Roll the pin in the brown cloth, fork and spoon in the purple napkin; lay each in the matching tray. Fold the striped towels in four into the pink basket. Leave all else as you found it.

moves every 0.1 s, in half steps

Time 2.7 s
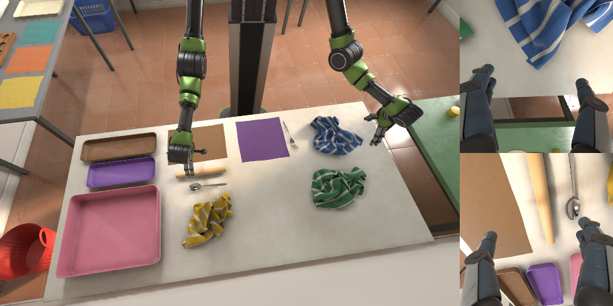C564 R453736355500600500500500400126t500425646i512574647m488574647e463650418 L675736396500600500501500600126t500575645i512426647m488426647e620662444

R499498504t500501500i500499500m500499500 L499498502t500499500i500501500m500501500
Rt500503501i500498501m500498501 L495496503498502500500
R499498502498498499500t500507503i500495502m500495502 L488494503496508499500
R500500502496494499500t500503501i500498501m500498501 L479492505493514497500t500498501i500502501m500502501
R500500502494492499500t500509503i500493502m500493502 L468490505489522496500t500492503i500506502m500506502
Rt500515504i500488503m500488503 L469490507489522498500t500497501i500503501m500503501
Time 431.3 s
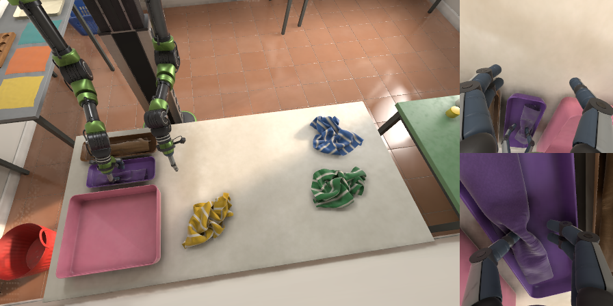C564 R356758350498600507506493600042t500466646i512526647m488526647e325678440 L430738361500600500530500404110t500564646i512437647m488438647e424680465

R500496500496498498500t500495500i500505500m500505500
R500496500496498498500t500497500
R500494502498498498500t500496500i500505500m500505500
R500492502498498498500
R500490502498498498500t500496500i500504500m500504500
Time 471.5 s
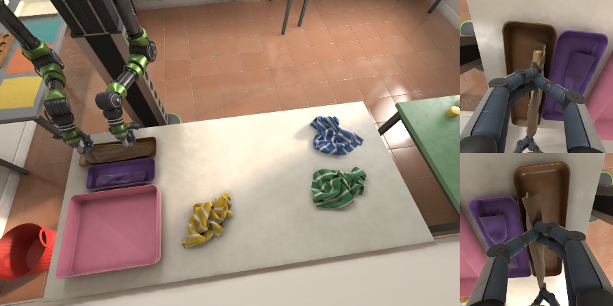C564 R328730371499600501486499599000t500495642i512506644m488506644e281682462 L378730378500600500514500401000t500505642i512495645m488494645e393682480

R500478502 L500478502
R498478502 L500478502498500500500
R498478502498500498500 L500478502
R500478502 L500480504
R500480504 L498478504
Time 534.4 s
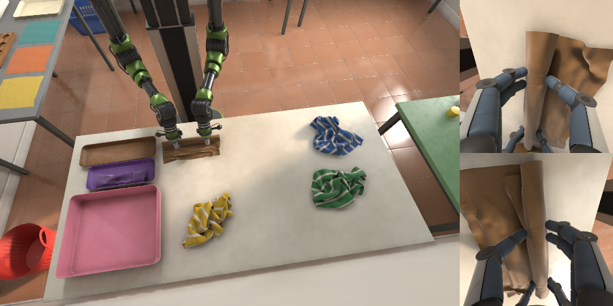C564 R427757394497597523486477596028t500477645i512522646m488522647e378681467 L467757399497597523514523404029t500523645i512478647m488477647e483682486

R501506490545500506500 L501506490545500506500m500502500
R501506490545500506500 L501506490545500506500
R501506490545500506500 L501508490545500506500
R501508490545500506500 L501508490545500508500
R501510492545500508500 L501510494545500508500m500504499
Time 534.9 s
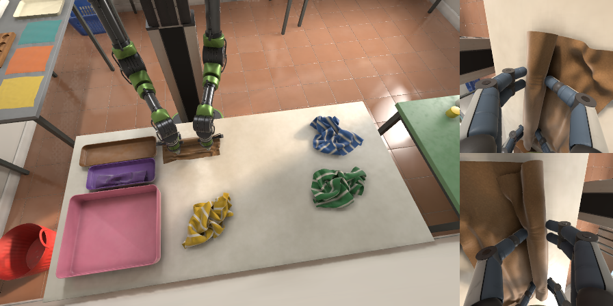C564 R428758392493585553488447584028t500478645i512523647m488523647e388677449 L467758397493585553512553416028t500521645i512477647m488476647e480679465

R499512494543500506500t500499501i500498500m500498500 L502512496543500506500i500502499
R500510498531500505500 L502510500530500503500m500505499
Rt500496502i500496499m500496499 Lt500505503i500504499m500506499
Rt500494503i500495499m500495499 Lt500507503
Rt500493503i500494499m500494499 Lt500508503i500504499m500507498
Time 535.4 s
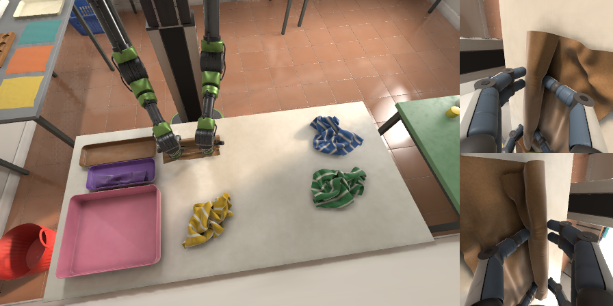C564 R428758390491572569489431571027t500481644i512525647m488525647e394671435 L467758395490572568510569428026t500518644i512476647m488475647e479674450

Rt500492503 Lt500509503i500504499m500508498
R497508508t500492502i500494498m500494498 Lt500509503i500504499
Rt500491502m500494498 Lt500510503i500504499
R497506506498500500500i500493498m500493498 L501508506i500505499m500508498
R496500504496500500500 L501502506496500498500t500510503
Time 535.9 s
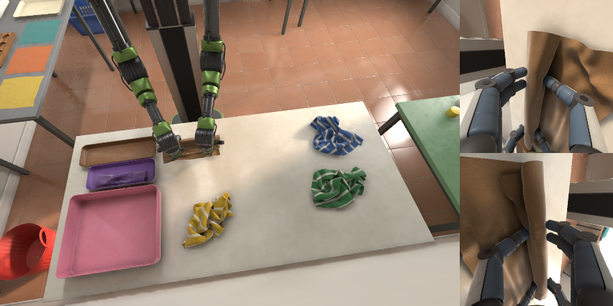C564 R428758391491572568489431571026t500480645i512523647m488523647e394671435 L467758396490573568510569428025t500519645i512477647m488477647e479674450

R496496502492500501500t500495502i500496499m500495499 L500496504492498499500i500506499m500509498
R498492500488500501500i500496499 L500494502488498497500m500509498
R498490500484500499500i500497500 L500492502486500497500t500509502m500508498
R498488500480500498500 L500492502482500498500
R498488502478500498500t500501500i500501501m500499500 L500490504478500496500t500505500i500499500
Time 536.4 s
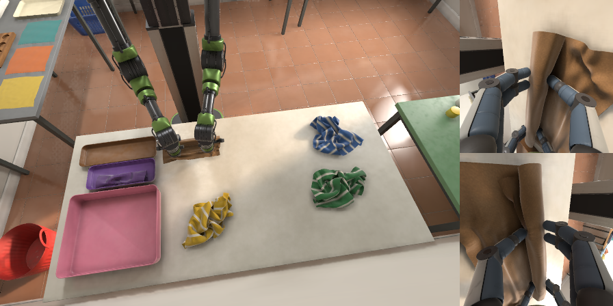C564 R428756390491578562489437577026t500475647i512518646m488519646e391675441 L467756396491578562511563423026t500527647i512483646m488484646e480676457

R499488506474500496500t500502499m500502500 L501490508476500496500t500502500i500497501m500502499
R499490510470500497500t500503499i500502500m500502501 L499492510471500495500t500498499m500499500
R499492512465500495500 L499492510465500495500t500494499i500497501m500495502
R497492512461500494500 L497492512461500494500t500494498m500494501
R497492514459500494500 L497492516457500494500t500495499i500499500m500495501
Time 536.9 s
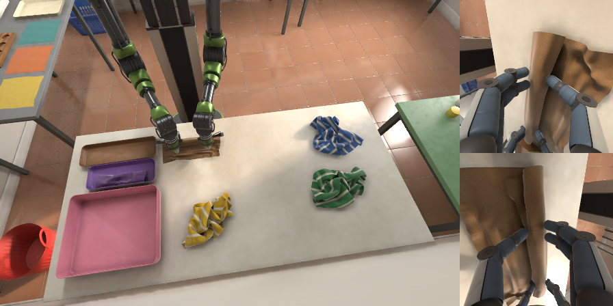C564 R428755391493590543487457589025t500478646i512520646m488520647e385679455 L467755396494590544513544411027t500525646i512480647m488482646e481680472

R497494516457500494500 L497494516455500494500
R497494516455500494500 L497494516455500494500
R497496516455500494500 L497496516455500492500
R497496516455500492500 L497496516455500492500
R497498516457500492500 L497498516455500494500
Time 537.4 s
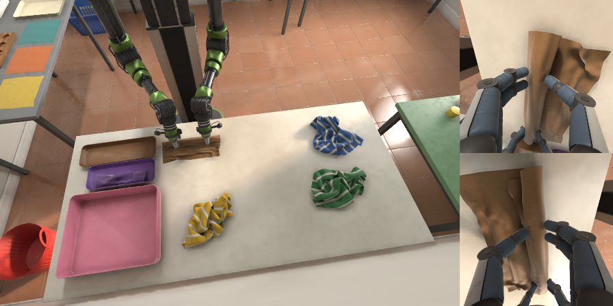C564 R427754393498599512486488598025t500478646i512520646m488520647e375682472 L467754399499599513514513402026t500522646i512479647m488480646e484682492

R497500516455500492500 L497500516455500494500
R497502516455500494500 L497502516455500494500
R497504516453500494500 L497502516453500492500
R497504516453500492500 L497504516453500492500
R497504516453498492500 L495504516453500494500
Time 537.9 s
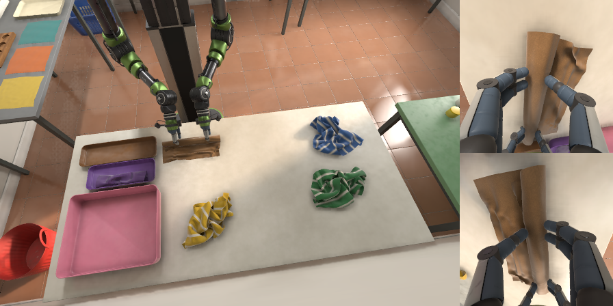C564 R427754395502598479487521597025t500478646i512520646m488520647e364681482 L467754401504598480515479403025t500522646i512479647m488480646e490679507

R499506514457498494500 L495506516457502494500
R499506512461498494500 L497506514461502496500
R499508510467500495500 L497506508467502495500
R501506506473500494500 L498508504474500496500
R500508502480500496500 L498510500480500498500
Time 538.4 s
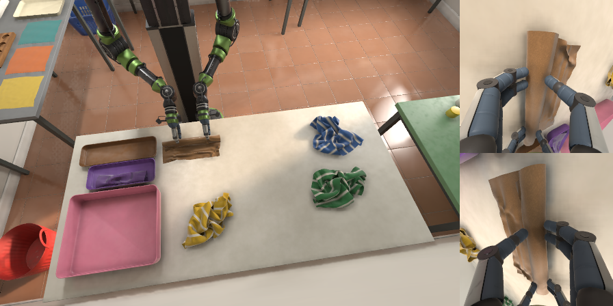C564 R427755397506589455487545588025t500478646i512520646m488520647e357679485 L467755403507590456513456411025t500522646i512479647m488480646e496677513

R502512498486500497500 L500512498484500499500
R502510496490500499500 L500512498490500499500
hold
hold
R500502500 Lt500498500
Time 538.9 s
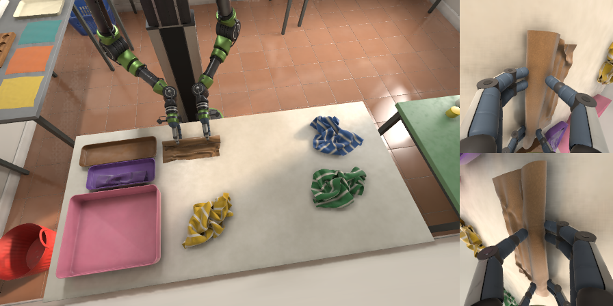C564 R427757397507585447488553584026t500478646i512521646m488520647e357680484 L466756402508585448512447416027t500524646i512479647m488480646e497677512

hold
Lt500497500
hold
hold
R500498496 L502504496t500496500
R501496490500500498500 L501502492502502500500
